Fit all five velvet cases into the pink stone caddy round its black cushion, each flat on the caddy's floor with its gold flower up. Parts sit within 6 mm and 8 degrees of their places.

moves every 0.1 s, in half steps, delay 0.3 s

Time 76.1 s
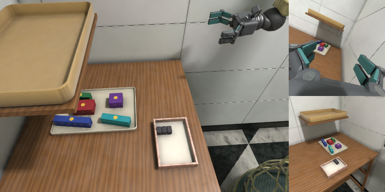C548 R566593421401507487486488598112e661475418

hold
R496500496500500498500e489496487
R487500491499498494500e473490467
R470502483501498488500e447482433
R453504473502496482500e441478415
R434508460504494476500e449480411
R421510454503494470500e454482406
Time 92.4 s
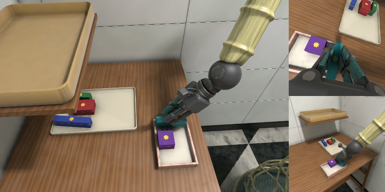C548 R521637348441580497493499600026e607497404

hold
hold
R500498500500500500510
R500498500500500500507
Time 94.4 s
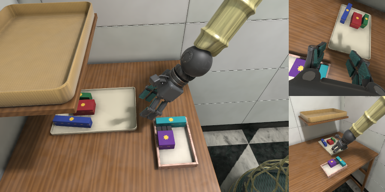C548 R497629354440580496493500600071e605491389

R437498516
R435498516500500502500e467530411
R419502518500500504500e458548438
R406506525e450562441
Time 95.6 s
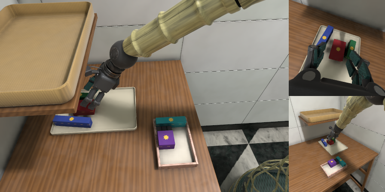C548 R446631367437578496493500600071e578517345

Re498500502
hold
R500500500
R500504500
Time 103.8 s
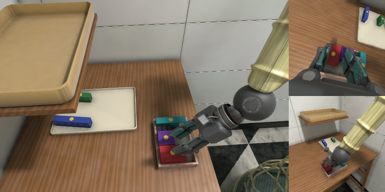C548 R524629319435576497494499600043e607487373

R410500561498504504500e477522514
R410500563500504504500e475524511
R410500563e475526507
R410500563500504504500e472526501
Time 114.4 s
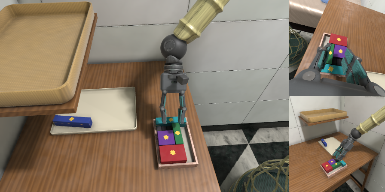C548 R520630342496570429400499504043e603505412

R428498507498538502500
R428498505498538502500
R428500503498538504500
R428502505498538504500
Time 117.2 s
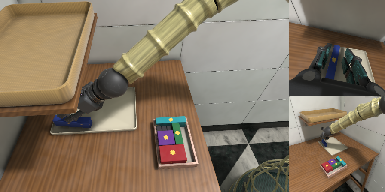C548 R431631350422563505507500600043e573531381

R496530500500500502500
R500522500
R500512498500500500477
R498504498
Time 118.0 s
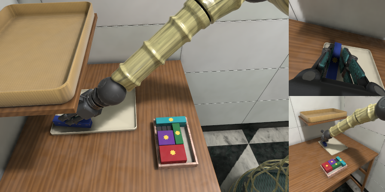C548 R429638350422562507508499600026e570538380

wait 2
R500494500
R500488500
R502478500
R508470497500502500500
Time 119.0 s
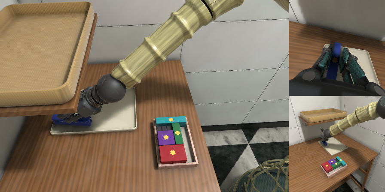C548 R429634350422562507508499600026e571535380

R587498481502534500500e521452464
R594500479500536498500e520452456
R597500480500538498500
R597498480500538498500
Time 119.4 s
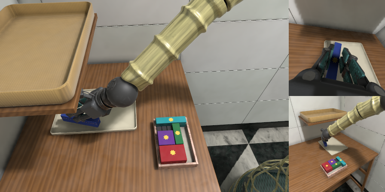C548 R441631348424562520524499597026e575526377

R597496480500538498500
R597490480500540498500
R596482478502540500500
R596478478502538498500e524466453
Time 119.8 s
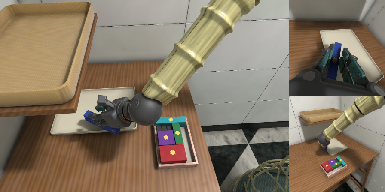C548 R461631344432562538549500587026e579516369

R597478480500538498500e524468457
R599482480500540498500
R598488478500540498500
R596494478500540500500
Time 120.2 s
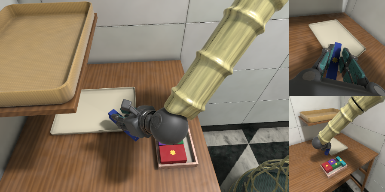C548 R482627340445562556571500570026e584509360

R596500478500538498500
R597502480500538498500
R596504478500540498500
R594506479500538498500
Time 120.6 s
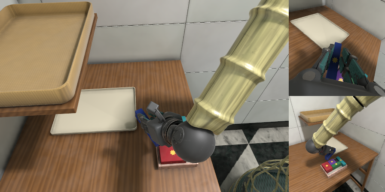C548 R503625336462562569588501548026e588503353

R583508482502532498500
R567506485500528500500
R547504489500520500500
R529504493500512498500
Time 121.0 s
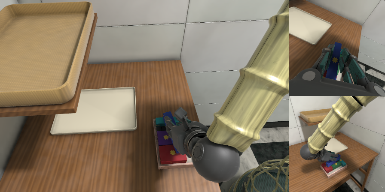C548 R524625331482563576598501522026e590501348

R514502495500506498500
hold
hold
hold
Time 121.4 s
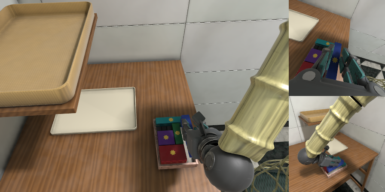C548 R534626329494562578600500508026e591501345

R498500500
R498502498
R498504498500502502500
R498504498
R500504498
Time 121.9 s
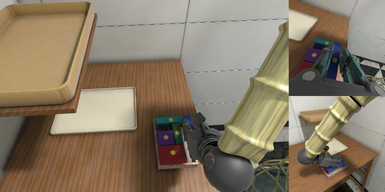C548 R535627329495563578600500506026e591501345

R500508498
R498514500
R496518502
R496516502
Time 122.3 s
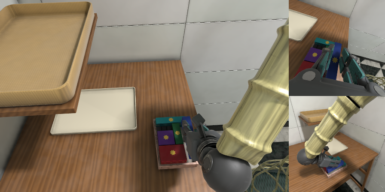C548 R534628328495562578600501506026e590502344

R496514502
R498516502
R498518500
R500516500
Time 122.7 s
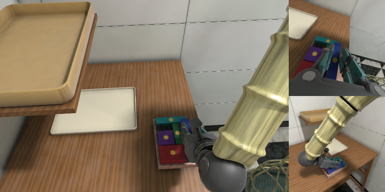C548 R534631329495562578600501506026e588504343

R502512498
R502508498
R502504498
R502502500
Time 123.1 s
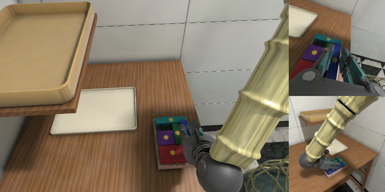C548 R533635329495562578600501506026e587506343

hold
hold
hold
R500500500500500500510
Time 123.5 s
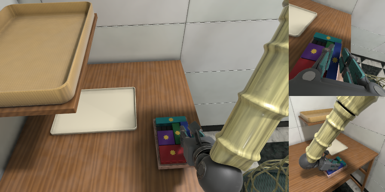C548 R534636329495562578600501506026e586507342

R500500500500500500507
hold
hold
R500498500
R500490500
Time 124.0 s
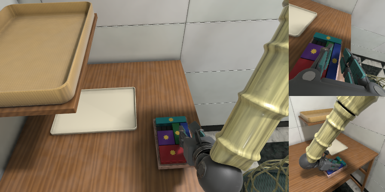C548 R534636329495563578600501506033e586507342

R500478500
R502454498
R501432494500500500518
R502420480
R502420464
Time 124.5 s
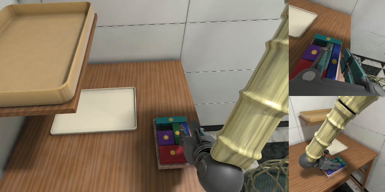C548 R533634329495562578600501506033e587506343

R502436460
R501460468
R502482482
hold
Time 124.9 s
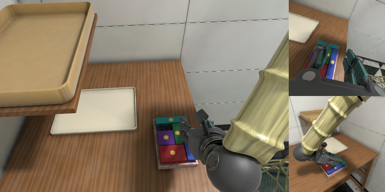C548 R534618324495563578600501506051e594497344

hold
hold
hold
hold
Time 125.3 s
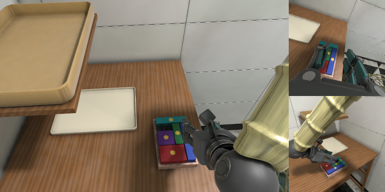C548 R534612320495562578600501506051e597495342

hold
hold
hold
hold
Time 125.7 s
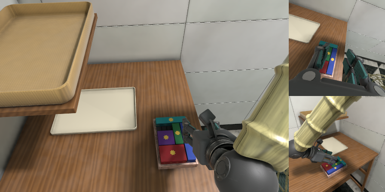C548 R534612320495562578600501506051e596495342

hold
hold
hold
hold
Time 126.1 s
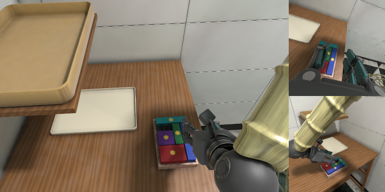C548 R534612320495562578600501506051e596495342

done
